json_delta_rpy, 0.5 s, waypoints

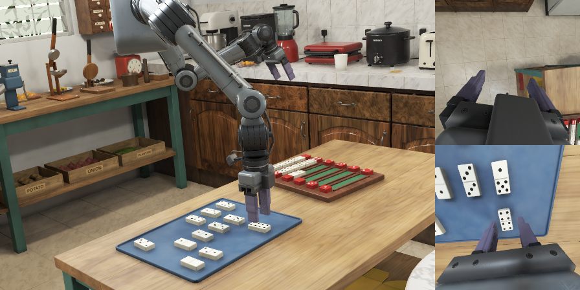R 228 -699 868, 0 0 -100, 74 68 0, 44. L 580 255 1057, 41 7 -91, 33 -94 7, 94. Base. Camera -57 -2026 1434, 14 95 -27, 98 -17 -8

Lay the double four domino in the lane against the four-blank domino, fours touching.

{"right": {"position": {"x": -3.0, "y": -5.3, "z": -2.9}, "rotation": {"roll": -0.1, "pitch": 0.0, "yaw": -0.3}}, "base": {"forward": -0.4, "left": -0.3, "turn_left": 0.0}}
